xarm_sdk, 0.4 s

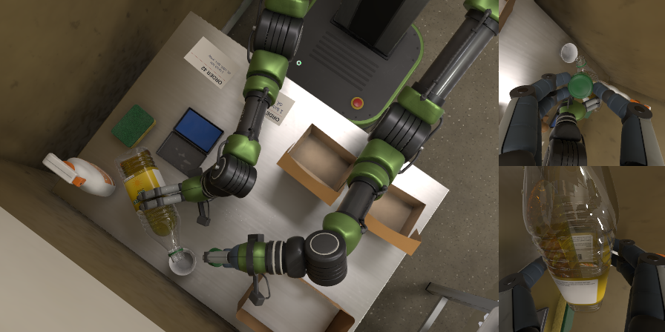R 850 -131 85, 73 -63 -28, 22 -18 96, 66, tips 0 -44 145, 12 39 146, -12 39 146. L 854 70 227, 40 -48 -78, 42 -67 62, 29, tips 0 23 145, 12 -23 146, -12 -23 146. Camera 775 93 1258, -10 -8 -99, -59 81 0
right.set_servo_cartesian([850.4, -131.4, 85.2, 106.3, 0.4, 49.3])
right.set_gripper_position(443)
right.move_thumb(0.0, -44.3, 144.7)
right.move_index(11.5, 38.6, 146.5)
right.move_middle(-11.5, 38.5, 146.5)
left.set_servo_cartesian([854.1, 70.4, 227.0, 141.8, -3.8, 35.2])
left.set_gripper_position(197)
left.move_thumb(0.0, 23.0, 145.0)
left.move_index(11.5, -23.3, 146.3)
left.move_middle(-11.5, -23.2, 146.4)

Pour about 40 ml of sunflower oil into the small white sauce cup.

right.set_servo_cartesian([854.9, -130.2, 88.0, 104.3, 8.7, 49.1])
right.set_gripper_position(343)
right.move_thumb(0.0, -12.3, 137.7)
right.move_index(11.5, 12.6, 140.5)
right.move_middle(-11.5, 13.8, 140.8)
left.set_servo_cartesian([854.0, 70.3, 227.2, 141.8, -3.7, 35.2])
left.set_gripper_position(96)
left.move_thumb(0.0, 15.4, 142.7)
left.move_index(11.5, -15.7, 144.4)
left.move_middle(-11.5, -16.2, 144.4)
